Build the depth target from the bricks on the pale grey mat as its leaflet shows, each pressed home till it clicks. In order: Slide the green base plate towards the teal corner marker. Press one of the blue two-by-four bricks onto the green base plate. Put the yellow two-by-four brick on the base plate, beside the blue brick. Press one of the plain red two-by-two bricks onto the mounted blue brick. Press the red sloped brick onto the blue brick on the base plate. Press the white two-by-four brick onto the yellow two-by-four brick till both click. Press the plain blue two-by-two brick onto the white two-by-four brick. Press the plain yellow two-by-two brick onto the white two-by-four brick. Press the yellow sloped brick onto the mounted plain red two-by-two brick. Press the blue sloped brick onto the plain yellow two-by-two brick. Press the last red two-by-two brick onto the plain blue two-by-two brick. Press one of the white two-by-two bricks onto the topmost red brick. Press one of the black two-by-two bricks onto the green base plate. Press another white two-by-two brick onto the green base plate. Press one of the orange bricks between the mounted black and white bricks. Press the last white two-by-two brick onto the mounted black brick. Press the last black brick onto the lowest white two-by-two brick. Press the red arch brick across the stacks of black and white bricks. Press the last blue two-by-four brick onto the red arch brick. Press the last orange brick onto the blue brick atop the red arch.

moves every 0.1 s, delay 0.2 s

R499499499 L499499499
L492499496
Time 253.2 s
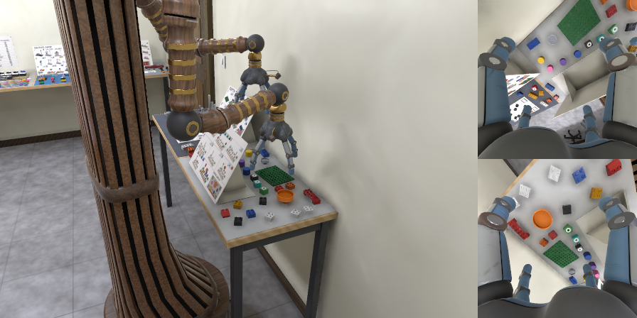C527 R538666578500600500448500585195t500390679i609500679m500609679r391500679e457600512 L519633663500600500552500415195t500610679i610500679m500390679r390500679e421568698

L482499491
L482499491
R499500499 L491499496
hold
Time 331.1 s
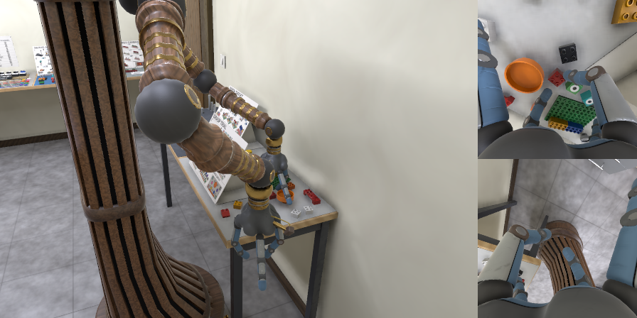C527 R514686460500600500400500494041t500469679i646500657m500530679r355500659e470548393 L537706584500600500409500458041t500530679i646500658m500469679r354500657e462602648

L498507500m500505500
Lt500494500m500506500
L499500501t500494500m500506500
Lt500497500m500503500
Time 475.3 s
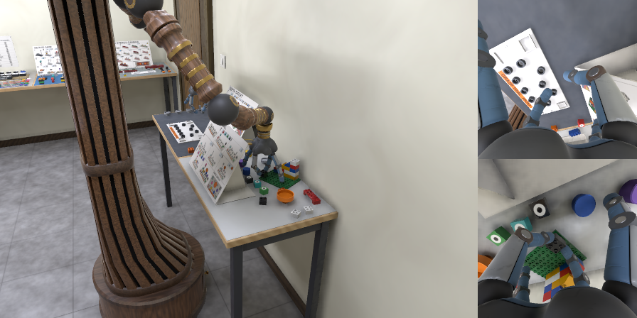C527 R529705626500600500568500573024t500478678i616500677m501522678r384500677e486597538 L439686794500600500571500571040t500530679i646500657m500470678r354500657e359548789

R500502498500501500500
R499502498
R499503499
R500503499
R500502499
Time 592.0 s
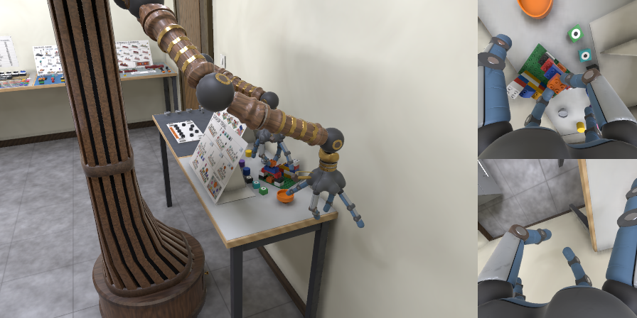C527 R576686515500600500567500574041t500470679i646500658m500530679r354500657e482570497 L539687616507599492428500431024t500521677i615500677m500477677r384500677e456591687

L499502500500500500500
L498501500
hold
L498500501
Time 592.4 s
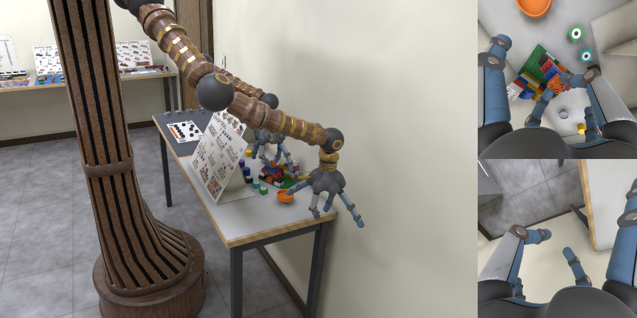C527 R576686515500600500567500574041t500470679i646500658m500530679r354500657e482570497 L539688616507599492427500431024t500521677i615500677m500477677r384500677e456591686

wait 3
L499501501
hold
L498502501
L498505501
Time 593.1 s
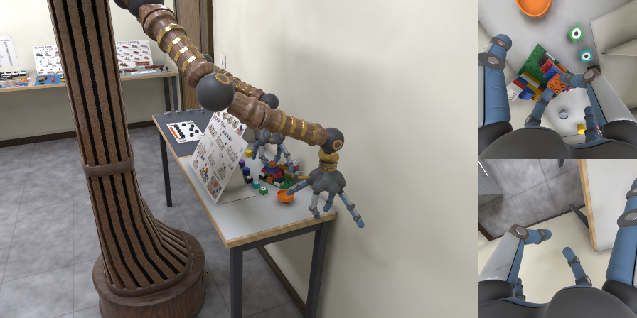C527 R576686515500600500567500574041t500470679i646500658m500530679r354500657e482570497 L539688616507599492427500431024t500521677i615500677m500477677r384500677e456591686

L498507501
L498510501
L498511501
Lt500472481m501540471
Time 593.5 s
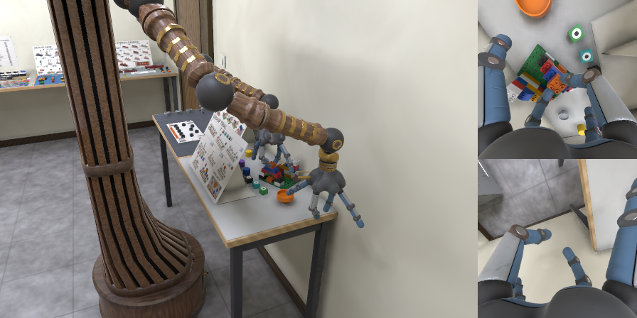C527 R576686515500600500567500574041t500470679i646500658m500530679r354500657e482570497 L539689616507599492427500431024t500521677i615500677m499477677r384500677e456591685

hold
hold
L498508502
L498505502t500478487m500532480
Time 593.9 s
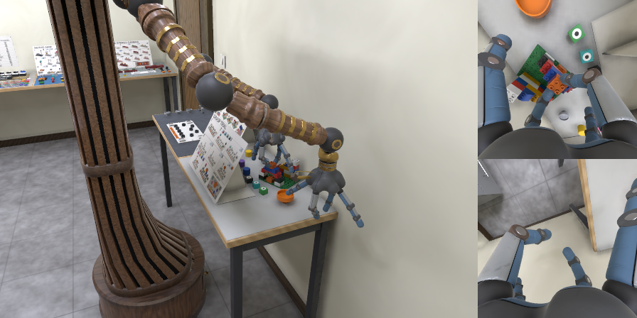C527 R576686515500600500567500574041t500470679i646500658m500530679r354500657e483570498 L539690616507599492427500431024t500521677i615500677m499477676r384500677e456591685

L498503501t500492496m500512494
L498502501t500501500m500500501
L498502501m500499500
L498502501t500501500m500499500
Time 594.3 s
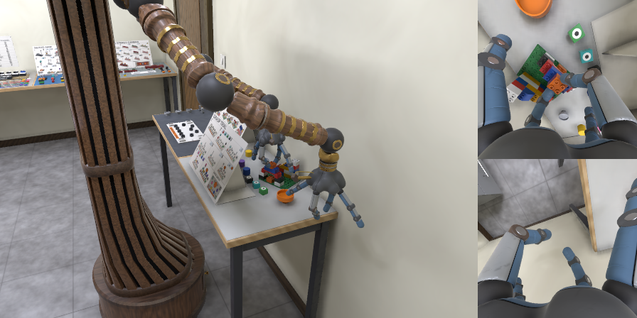C527 R576686515500600500567500574041t500470679i646500658m500530679r354500657e483570497 L539689616507599492427500431026t500522677i615500677m499477677r384500677e456592685

Lt500501499m500498499
L498498501t500502499
L498490502
L496483504
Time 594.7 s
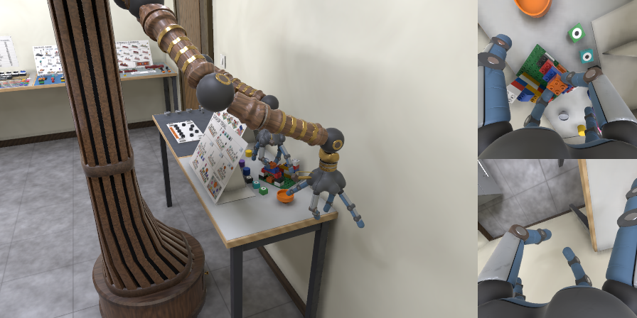C527 R576686515500600500567500574041t500470679i646500658m500530679r354500657e482570497 L539690616507599492427500431030t500524677i615500677m499474677r384500677e455592685

L490482514t500501501i506500497r494500497e496502519
L482484527500501500500t500503501i518500491m500498501r483500491e489508530
L475486539501502501500t500503502i520500489m500497502r477500486e480514536
L471489546t500503502i519500488r480500486e473516537
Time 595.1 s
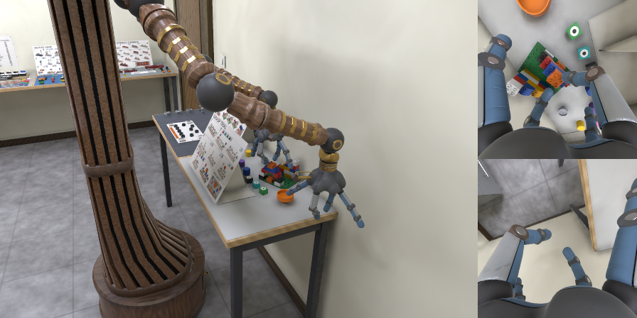C527 R576686515500600500567500574041t500470679i646500658m500530679r354500657e482570497 L536684620508599493427500431033t500526677i618500676m499474677r382500676e451594696

L469490548501501502500t500502501i513500490m501498501r488500491e470515536
L469490548501502502500i510500492r491500493e469514533
L470491546t500501500i507500494m500499500r494500495e468512529
L471491546501501502500e469510526
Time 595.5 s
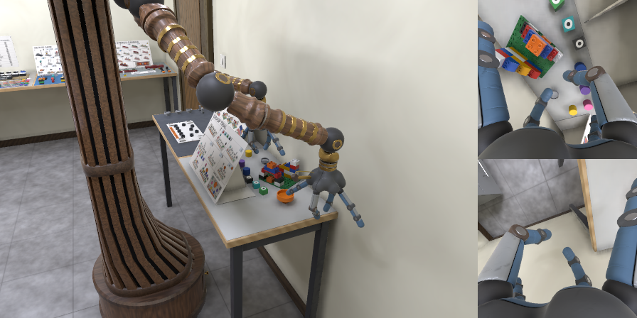C527 R576686515500600500567500574041t500470679i646500658m500530679r354500657e482570497 L524678640507599493425500433039t500529679i640500662m500471678r359500662e436603713

L471491545502501502500e470508524
L472491545502502502500r497500497e467510517
L472491544
L471492544502501502500
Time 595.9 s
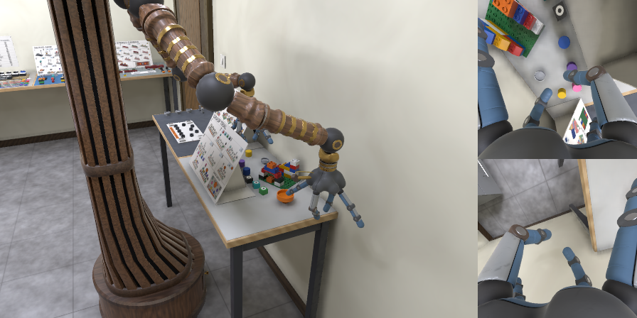C527 R576686515500600500567500574041t500470679i646500658m500530679r354500657e482570497 L512674660506600494424501435040t500530679i646500658m500470678r358500661e418609724

L472491545502501502500t500506500m500494500r495500496e476495529
L471491545501502502500t500512500m500488500e480487539
L470491548501502503500t500514500m500486500r497500497e476489535
L469491548501501503500e472491528
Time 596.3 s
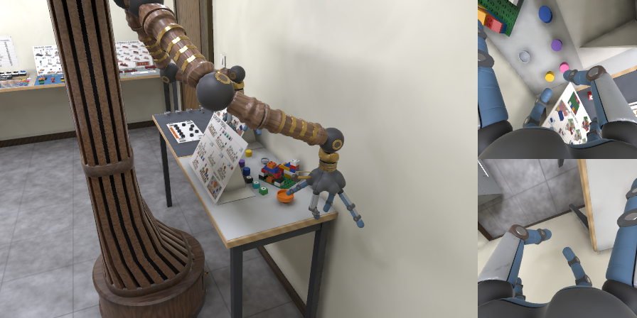C527 R576686515500600500567500574041t500470679i646500658m500530679r354500657e482570497 L500670679506600495423501437045t500533679i646500658m500468678r355500659e403609736

L466494546502501502500e468491525
L461500541502500502500t500501500e463492522
L456509532501499503500e460494516
L453520521502497503500e460495510
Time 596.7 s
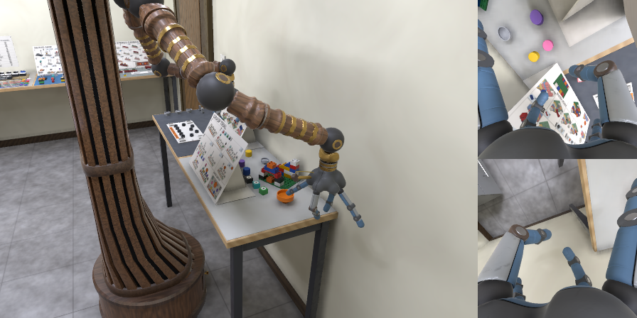C527 R576686515500600500567500574041t500470679i646500658m500530679r354500657e483570497 L486667699505600496421501438069t500545679i646500658m500456678r354500657e386605747

L454527510502496503500
L458528502501496503500
L464525499501497502500
L471520499501497502500
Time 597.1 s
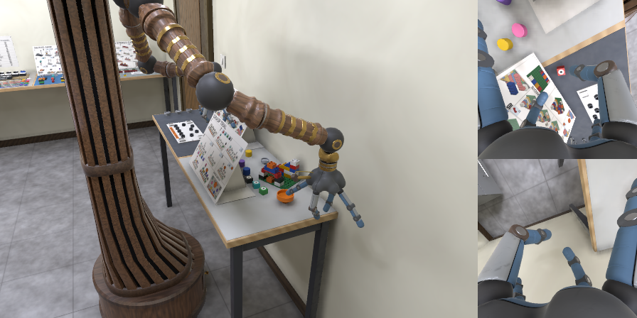C527 R576686515500600500567500574041t500470679i646500658m500530679r354500657e483570498 L466676706502600498424501435070t500545679i646500658m500456678r354500657e368603750

L478515499
L484510499500499501500
L490506500
L495502501500499500500
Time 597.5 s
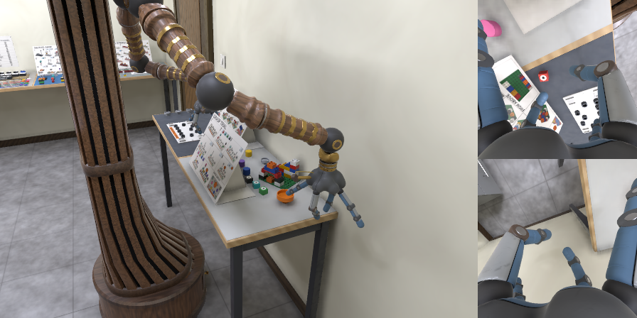C527 R576686515500600500567500574041t500470679i646500658m500530679r354500657e483570498 L455684706500600500427500432070t500545679i646500658m500456678r354500657e361602751

hold
hold
hold
hold
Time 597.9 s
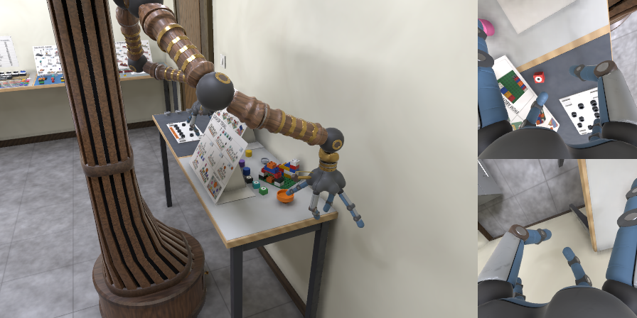C527 R576686515500600500567500574041t500470679i646500658m500530679r354500657e483570498 L453685706500600500427500431070t500545679i646500658m500456678r354500657e360602751

L499500500
hold
L499500500
L499500500
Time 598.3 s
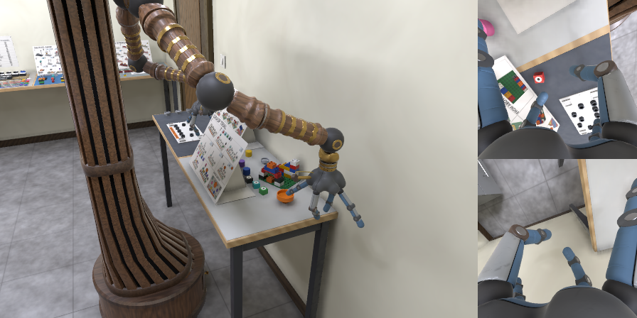C527 R576686515500600500567500574041t500470679i646500658m500530679r354500657e483570498 L454685706500600500427500431070t500545679i646500658m500456678r354500657e360602751

hold
hold
hold
hold
